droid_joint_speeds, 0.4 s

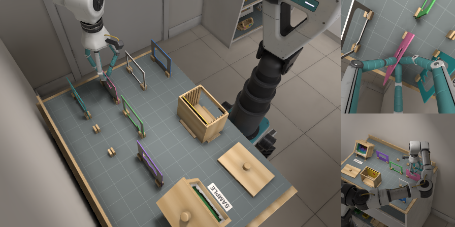R joints 102 62 -96 87 -86 92 -145, 555 -352 959, 0 0 -100, 98 -17 0, 5, tips 0 -9 200, 8 5 199, -7 5 199. Torso joints 325. Base. Camera 839 218 1656, -40 -36 -84, -71 70 4

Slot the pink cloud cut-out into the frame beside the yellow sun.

[0.00, 0.00, 0.00, 0.00, 0.00, 0.00, 0.00, 1.00, 0.000, 0.026, -0.009, -0.035, -0.018, -0.012, 0.028, -0.017, -0.013, 0.000, 0.000, 0.000, 0.000]
